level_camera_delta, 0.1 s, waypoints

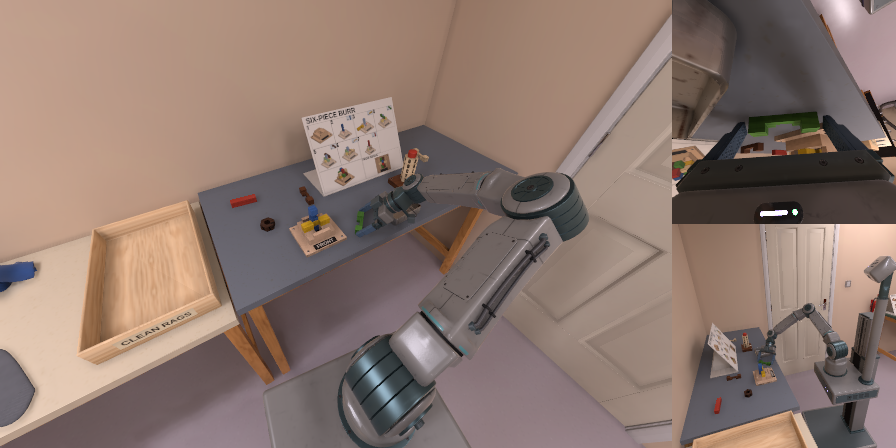R 91 615 622, -69 72 10, -15 -1 -99, 110. Base. Camera 635, 0 71 70, 100 0 0

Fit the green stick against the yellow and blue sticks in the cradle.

R500506500501500502460 B500500500
